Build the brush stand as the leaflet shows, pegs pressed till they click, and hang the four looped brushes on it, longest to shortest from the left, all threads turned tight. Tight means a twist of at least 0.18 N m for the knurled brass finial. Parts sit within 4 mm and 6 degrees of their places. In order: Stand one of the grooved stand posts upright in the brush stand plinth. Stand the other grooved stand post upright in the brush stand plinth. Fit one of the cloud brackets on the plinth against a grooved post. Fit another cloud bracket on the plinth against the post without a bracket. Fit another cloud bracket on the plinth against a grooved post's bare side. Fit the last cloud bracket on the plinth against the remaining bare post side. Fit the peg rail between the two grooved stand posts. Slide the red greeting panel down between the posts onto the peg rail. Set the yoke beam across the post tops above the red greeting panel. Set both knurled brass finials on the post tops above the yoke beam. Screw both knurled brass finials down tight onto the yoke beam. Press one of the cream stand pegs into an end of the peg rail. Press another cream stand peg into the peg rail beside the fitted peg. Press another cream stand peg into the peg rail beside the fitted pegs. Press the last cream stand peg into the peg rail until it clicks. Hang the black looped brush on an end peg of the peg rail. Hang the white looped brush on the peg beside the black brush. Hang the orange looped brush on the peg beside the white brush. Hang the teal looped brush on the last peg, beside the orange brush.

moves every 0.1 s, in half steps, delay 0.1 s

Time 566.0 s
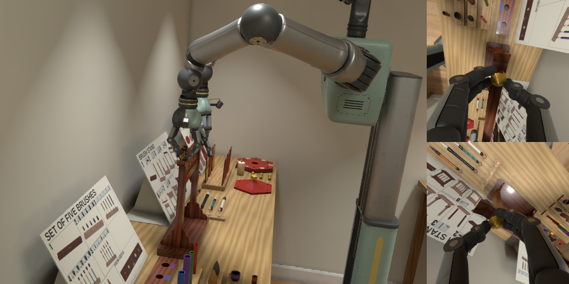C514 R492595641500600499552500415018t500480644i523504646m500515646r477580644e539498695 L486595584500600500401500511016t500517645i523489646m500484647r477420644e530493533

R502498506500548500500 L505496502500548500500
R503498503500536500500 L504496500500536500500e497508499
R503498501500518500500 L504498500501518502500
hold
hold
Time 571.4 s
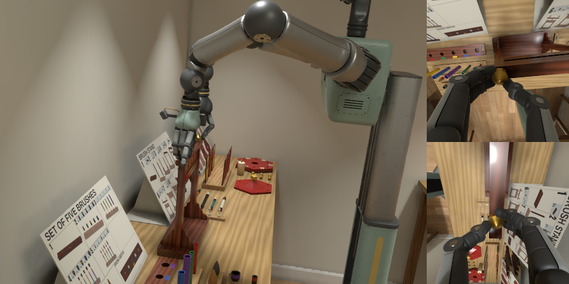C514 R492595644499600499400499501019t500479645i523505646m500516647r477578645e539502699 L487596581500600500533500594011t500517645i523488646m500489646r477422645e532491530

R501488502500426500500t500500499i500500499m500500499e507460478
R501488502500402500500t500499499i500499498m500500499e505470479
R502490499500392500500t500495500i500503499m500504500r500502499e504480481
R499490498498390501500t500492500i500511499m500507500r500513493e503478480
R500494496498390501500t500494501i500517500r500514492e504476477 Li500522489m500514494
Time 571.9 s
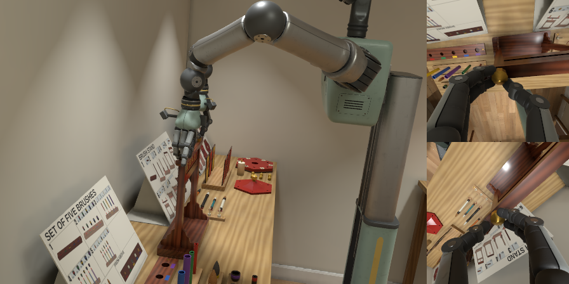C514 R491593644500600500429500429024t500477644i523508646m500518646r477579645e541493695 L487596581500600500533500594011t500517645i523488646m500489646r477422645e532491530

R502496495499388503500m500504500r500514492
R504502494501390502500t500499501i500509501r500513491
R504506494500390500500t500501500i500498500m500499500r500512491e507480467
R505510496500390500500t500505500i500496500m500496500e503490475
R506512498498396501500e501498485
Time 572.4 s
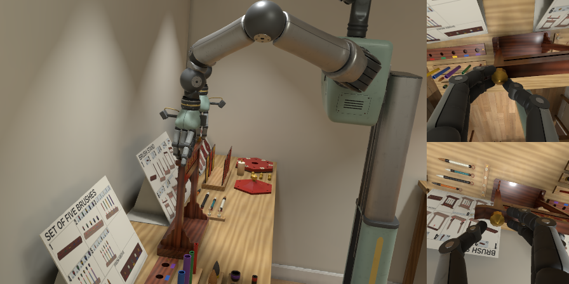C514 R491593642500600500525500403033t500472645i523522646m500523646r477600632e543486689 L487596581500600500533500594011t500517645i523488646m500489646r477422645e532491530

R504508500498436501500t500505500i500496500m500496500e498502490
R504502500t500505500i500496500m500496500e498506494
R504500500500500500500t500505500m500496500
R503498503500504500500t500505500i500496500m500496500
Rt500499500i500496500m500501500
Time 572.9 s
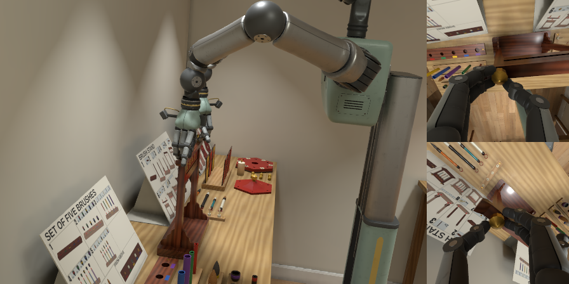C514 R491595641500600499559499419022t500479645i523516646m500518647r477602630e543486687 L487596581500600500533500594011t500517645i523488646m500489646r477422645e532491530

hold
Ri500496501
Ri500496501
Rt500501500i500507500m500501500
Rt500497500i500512500m500505500
Rt500495500i500514500m500507500
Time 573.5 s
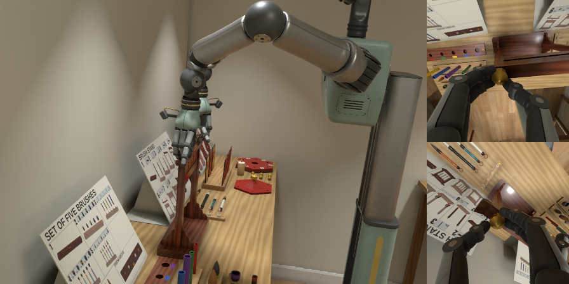C514 R491595641500600499559500419024t500478645i523512647m500519647r477602630e543486688 L487596581500600500533500594011t500517645i523488646m500489646r477422645e532491530

hold
hold
Li500523488m500513494
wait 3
R504496500
R504494500
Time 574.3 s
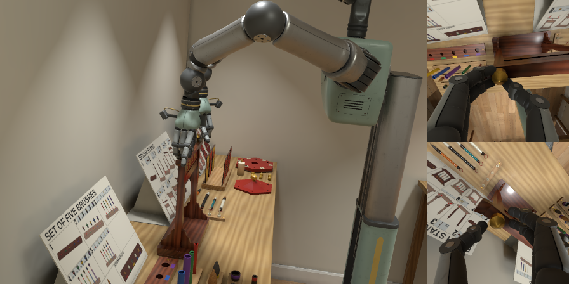C514 R491595641500600499559500419036t500473645i523526647m500526647r477602630e543486688 L487596581500600500533500594011t500517645i523488646m500489646r477422645e532491530

R503486501
R503478503
R503472503
R504472500
R503476501
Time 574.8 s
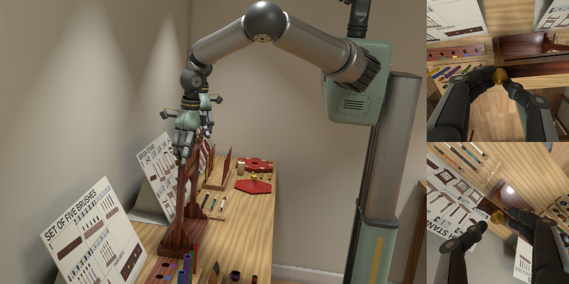C514 R491590641500600499559500419036t500473645i523526647m500526647r477602630e544483688 L487596581500600500533500594011t500517645i523488646m500489646r477422645e532491530

R503484503
R503490503
hold
hold
hold
R502512499t500501500i500499500m500499500
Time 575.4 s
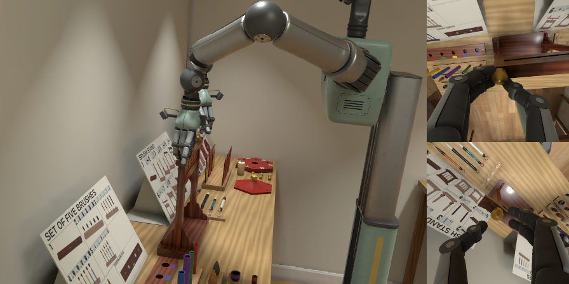C514 R491587641500600499559499419036t500473645i523526647m500526647r477602630e545481688 L487596581500600500533500594011t500517645i523488646m500489646r477422645e532491530

R501522497503498501500
R502528499
R504526500500498500500
R504522500
R503516503 L503496503
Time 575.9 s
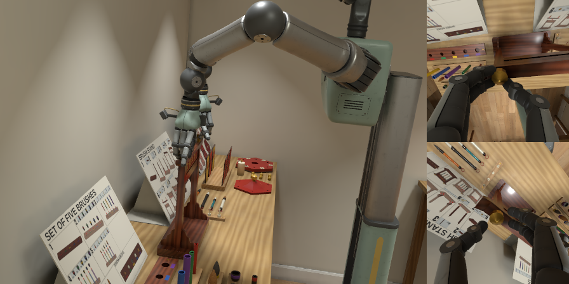C514 R491593641500600500560500420035t500473645i523525647m500525647r477602630e543485687 L487596581500600500533500594011t500517645i523488646m500489646r477422645e532491530

R504510500
R504502500
hold
Rt500502500i500497500m500498500
Rt500505500i500494500m500495500
Rt500505500 Lt500474486i500524487m500512495
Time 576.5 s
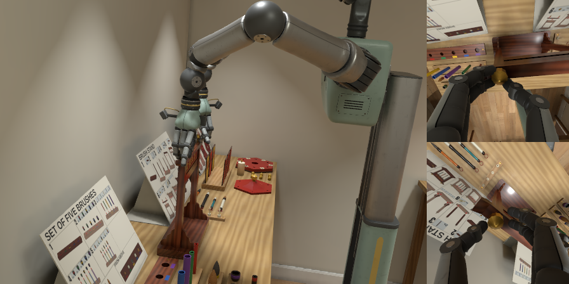C514 R491596641500600500560500420034t500474645i523525647m500525647r477602630e542486687 L487596581500600500533500594011t500517645i523488646m500489646r477422645e532491530

Rt500505500i500494500m500495500
Rt500501500i500494500m500495500
Ri500494500m500495500
Rt500499500i500494500m500495500
Ri500494500m500495500
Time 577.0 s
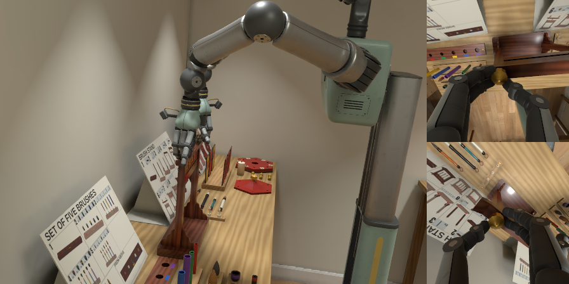C514 R491596641500600500560500420023t500477645i523516647m500518647r477602630e542486687 L487596581500600500533500594011t500517644i523488646m500488646r477422645e532491531

Ri500494500m500495500
Ri500494500m500499500
Ri500494500
Rt500506498i500496498m500495498
Rt500516494i500490494m500487495r500497502
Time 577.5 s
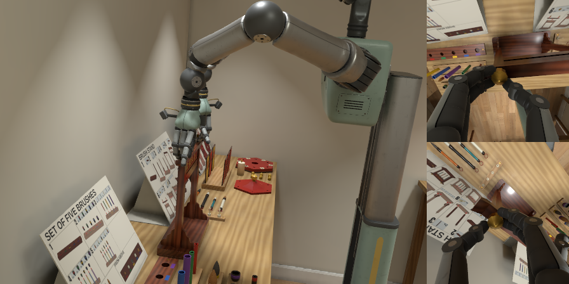C514 R491596640500600500560500420020t500477645i523508647m500514647r477602630e542486687 L487596581500600500533500594011t500517644i523488646m500488646r477422645e532491531

Rt500521491i500486492m500483493r500493505
Rt500520492r500494505
Ri500489495r500494505
Rt500521491i500488494m500482492r500493505
Rt500523490i500486493m500480491
Rt500526488i500484492m500478490r500493504
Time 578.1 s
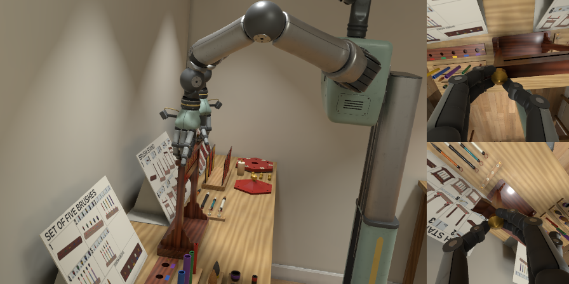C514 R491596641500600500560500420017t500479644i523506645m500514646r477593637e542487687 L487596581500600500533500594011t500517644i523488646m500488646r477422645e532491531

Rr500493504
Rr500493504
Rm500477489r500493504
Rr500493504
hold
hold
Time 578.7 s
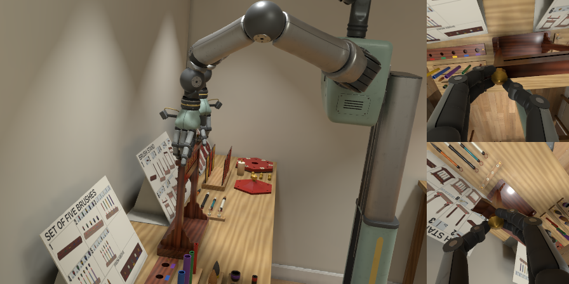C514 R491596641500600500559500420017t500479644i523505645m500514646r477582643e542487687 L487596581500600500533500594011t500516644i523488646m500488646r477422645e532491531

R503494501
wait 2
R505496502
R505496502500508500500 L504496500500506500500
R504496505500524500500 L504496500500514500500
R504496505501536502500i500486493r500499500 L504496500500520500500t500475487i500525486
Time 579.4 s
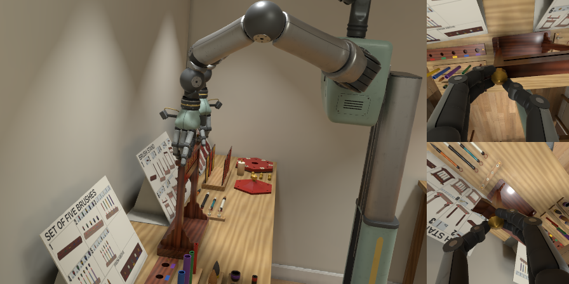C514 R491596641500600500558500418017t500480644i523505645m500514646r477579645e542487687 L487596581500600500534500594011t500516644i523487646m500488646r477422645e532491530

R502496506501540502500t500523490i500489495m500478490e496508501 L504496500500522500500
R502496506500542500500t500525488i500487494m500476489r500499500 L503496501500522500500
R502496506500542500500 L503496501500522500500i500527486m500510496
R502496506500532500500 L503496501500516500500t500478489i500528485
R503496503502516499500 L503496503500508500500
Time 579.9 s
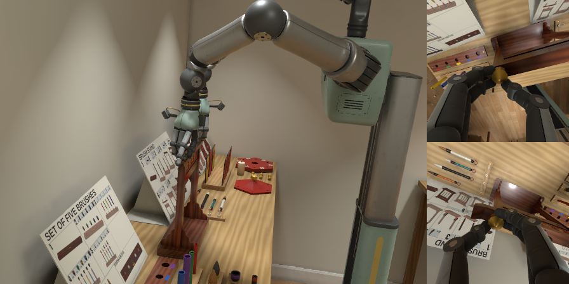C514 R491596641500600500525500403017t500480644i523504645m500514646r477577645e541489690 L487596580500600500551500586006t500514643i523486646m500490645r477422645e532490531

hold
hold
hold
R503494503 L505496502500500500500t500489495i500515493m500504498
L505496502500494500500t500500499i500501500m500501500
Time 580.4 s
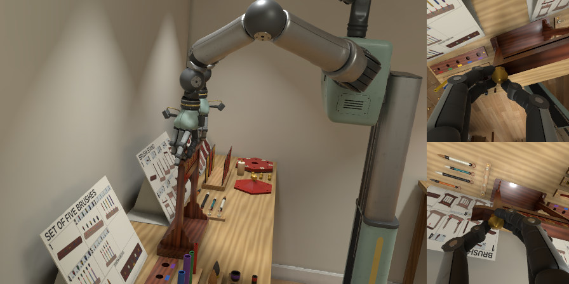C514 R491596641500600500519500402017t500480644i523503645m500514647r477577645e541490689 L487596580500600500554500584006t500514643i523486646m500491645r477422645e532490531

L506492504500476500500t500501500i500499500m500499500
Ri500489494m500475488 L507488506500456500500
L504488509501430502500t500501500m500499500
L499488513501410502500t500501500i500500499m500499500
L498490511500400500500t500505500i500495500m500495500r500498499
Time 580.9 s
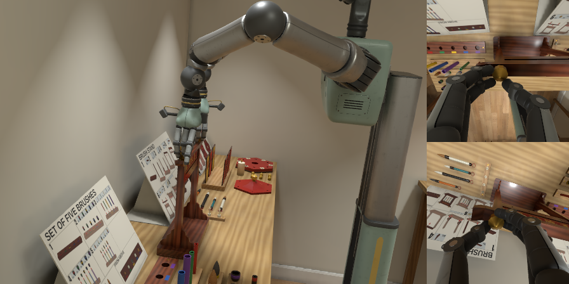C514 R491596641500600500519500402017t500480644i523504645m500514647r477577645e541490689 L488594581500600500515500599010t500516644i523484647m500489646r477422645e532491530

L499492509500400500500t500511501i500491500m500487500r500487493
L501498508500400500500t500512501i500492500m500487500r500483490
L503504507500398500500t500501501i500503500m500501501r500478485e491518505
L502510506500398500500i500505500m500503501e490520508
L500512506500406500500t500496500i500505500m500504500e490520508
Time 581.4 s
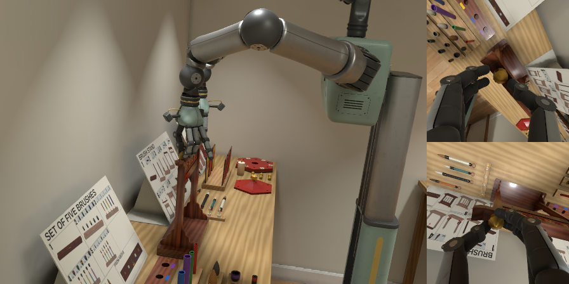C514 R491596641500600500519500402017t500480644i523504645m500514647r477577645e541490689 L487594583500600500428500570028t500525645i523479647m500480647r477403634e531496530

L501508504500444500500t500499500i500505500m500504500
Lt500501500i500505500m500506500
Lm500505500
L504498500500502500500i500505500m500506500
Li500505500m500500499
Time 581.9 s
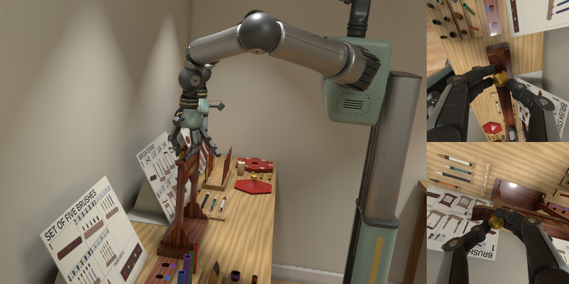C514 R491596641500600500519500402017t500480644i523504645m500514647r477577645e541490689 L486595584500600500409500542021t500524645i523486647m500486647r477397629e530498530

L503498501500502500500i500505500
Li500505500
Ri500490495m500474487 Li500505500
L505498502500502500500i500503500
L505498502500512500500t500490497i500506497m500508498r500501501
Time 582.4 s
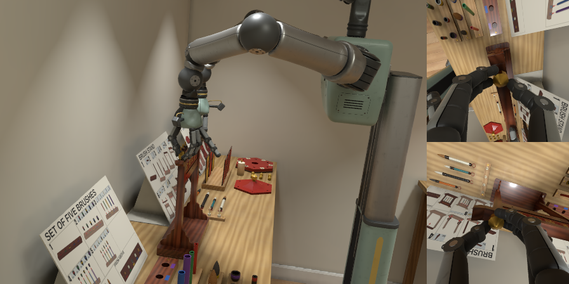C514 R491596641500600500519500402017t500480644i523504645m500514647r477577645e541490689 L486595583500600500410500543022t500524645i523492647m500485646r477397629e530498530

L504498500500524500500t500480492i500513492m500515494r500504504
L504498500498534501500t500473488i500519489m500520491r500508506
L505496502499536503500t500480492i500513493m500515494r500508506
L507496502501536502500t500480492i500511495m500516493r500506505
L507496502500536500500t500477490i500513494m500519492r500507504
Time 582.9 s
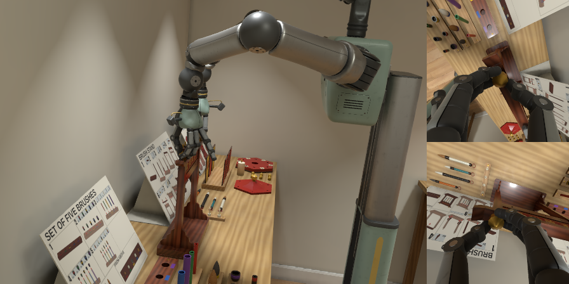C514 R491596641500600500519500402017t500480644i523504645m500514647r477577645e541490689 L486595583500600500423500564017t500522644i523496644m500487646r477405635e530498530

L504496500500524500500t500475489i500515493m500520491r500507504
Li500516492r500507504
R503496503 Li500517492r500507504
L505496502r500507504
Lr500507504
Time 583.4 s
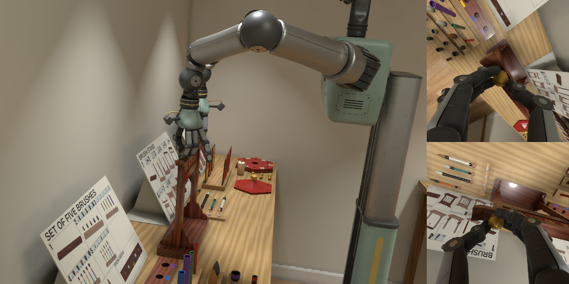C514 R491596641500600500519500402017t500480644i523504645m500514647r477577645e541490689 L486595583500600500433500574015t500521644i523495645m500488646r477415641e531497530

Lr500507503
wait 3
Ri500491496m500473486
L505496502
hold
hold
L505496502500512500500
L505496502500522500500
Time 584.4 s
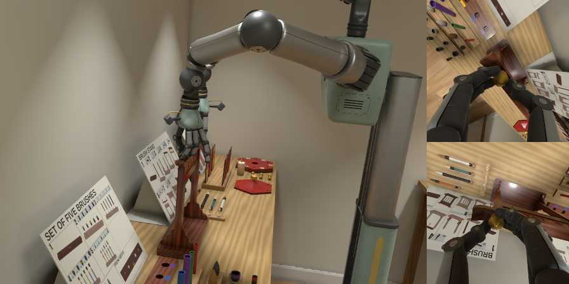C514 R491596641500600500519500402017t500480644i523504646m500514647r477577645e541490689 L487595583500600500433500574015t500521644i523495645m500488646r477423645e531497530

L505496502500526500500
L504496500500526500500
L504496500500526500500
L504496500500526500500
L505496502500518500500
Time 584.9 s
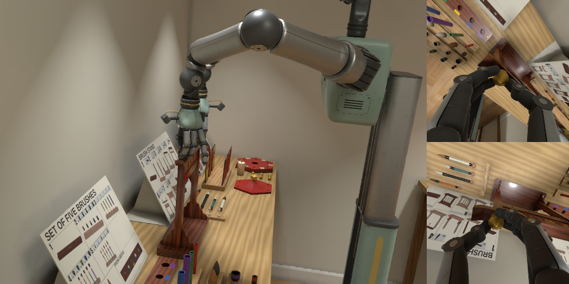C514 R491596641500600500519500402017t500480644i523504646m500514647r477577645e541490689 L487595583500600500449500586014t500521644i523494646m500489646r477423645e531496530

hold
hold
Rt500519492i500494497m500479490 Lt500481492i500515493m500513494
Rt500507498i500498499m500492497 Lt500493498i500505498m500505498
Rt500499500i500501500m500500501 Lt500501500i500500501m500499500
Rm500501500 Li500499500
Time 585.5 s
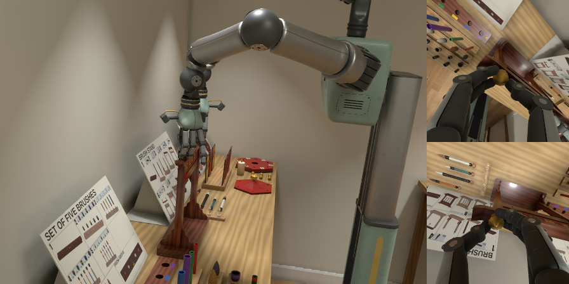C514 R491596641500600500519500402018t500479644i523504646m500515647r477577645e541490689 L487595583500600500455500589015t500521644i523492646m500489646r477423645e531496530

Rt500499500i500501500 Lt500501500
Ri500501500m500500499 Li500500499m500500499
Rt500498499i500503499m500502499 Lt500503500i500498499m500498499r500498499
Rt500493500i500511500m500507499r500508496 Lt500508500i500491499m500490500r500490495
Rt500488500i500520500m500511499r500516491 Lt500511500i500484499m500486500r500486493
Rt500490500i500525500m500508500r500517491 Lt500508500i500480499r500482490
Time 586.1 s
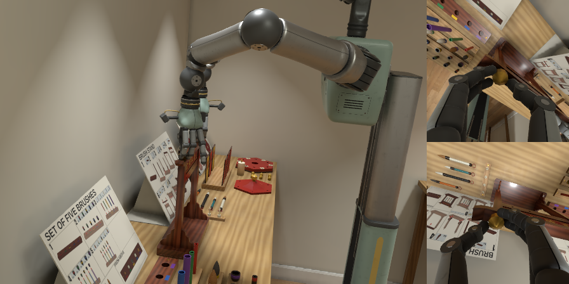C514 R491595641500600500519500402028t500475644i523511645m500520646r477581644e541489689 L487595583500600500456500590027t500527644i523486646m500482646r477418643e531496530

Rt500495500i500514500r500516490 Lt500503500i500488500m500494500r500485490
Rt500500501i500505501r500511492 Li500496501m500499501r500489492
Rt500502500r500507494 Lt500498501
Rt500503500i500498501 Lt500497501i500502501
Rt500503500 Lt500497500r500497497
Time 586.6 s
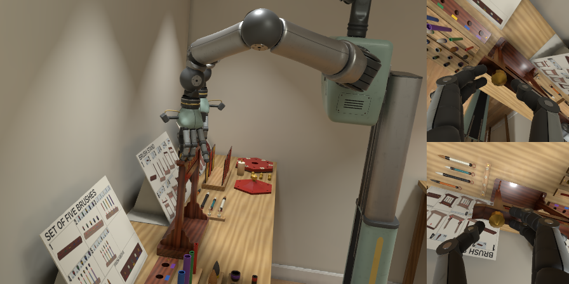C514 R491595641500600501519500402040t500469645i523527647m500526646r477600631e541489689 L487595583500600500456500590040t500531645i523473646m500474647r477400632e531496530

Rt500503500r500503497 Lt500497500r500498498
Lr500498498
Rt500502500 Lr500496497
R503496503 L503496501
R503486503 L503486501r500498498
R503474501 L503472501
R504462500 L503456503e505476507
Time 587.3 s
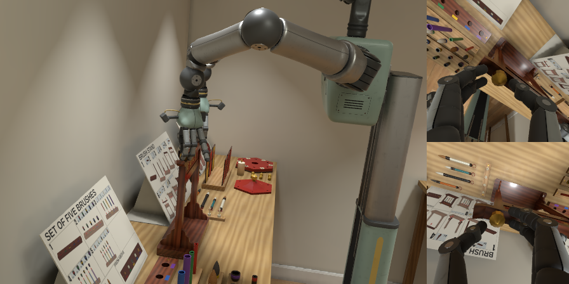C514 R491595642500600500519500402037t500472645i523526647m500526646r477600632e541489689 L487594583500600500456500590036t500528645i523474647m500474647r477397629e531495530

R505454502 L497450503t500501500i500499500m500499500
R505458502 L469458509
R503468503 L441472514
R501484504 L435488514
L444496510
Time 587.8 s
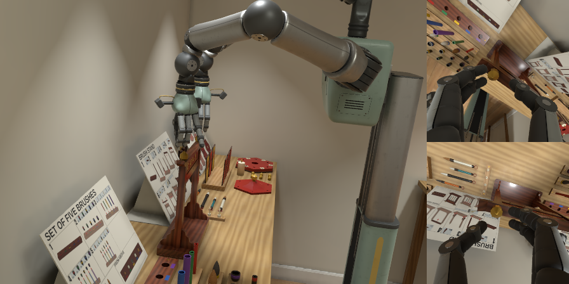C514 R492585641500600501519501402037t500472645i523526647m500526646r477600632e544483690 L480584584500600500456500590038t500529645i523473647m500473647r477397629e530490534

L471498507
L493498503
hold
hold
hold
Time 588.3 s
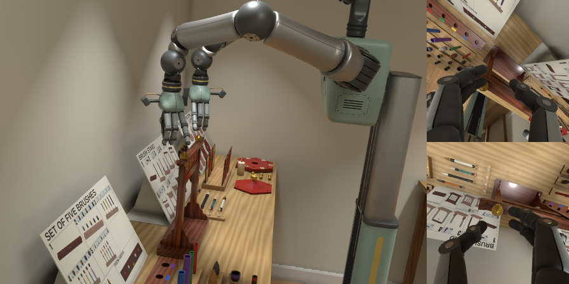C514 R491584641500600501519500402037t500472645i523526647m500526646r477600632e544483690 L472584585500600500456500590038t500529645i523473647m500473647r477397629e528491540

hold
R500502504
R500502504 L501500504
L501500502
hold
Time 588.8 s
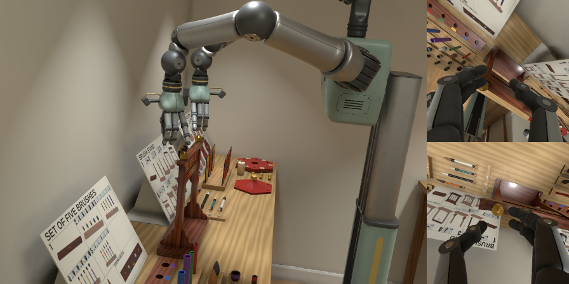C514 R491585642500600501518500402037t500472645i523526647m500526646r477600632e544483690 L472584585500600500456500590038t500529645i523473647m500473647r477397629e528491540

hold
hold
Lt500501500i500498500m500498500
Lt500510503i500489502m500489502r500506505
Lt500527504i500478503m500478503r500516511
Lt500540501i500462501m500462501r500523515
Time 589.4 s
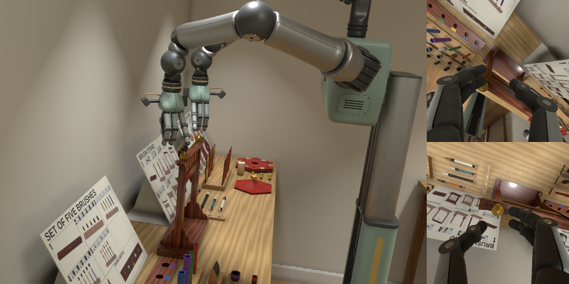C514 R491584642500600501519500402037t500472645i523526647m500526646r477600632e544483690 L472584585500600500456500590042t500530645i523471647m500471647r477398630e528491540

Lt500538498i500463498m500463498r500523513
Lt500525497
Lt500513497i500487497m500487497
Lt500508497
Lt500505498
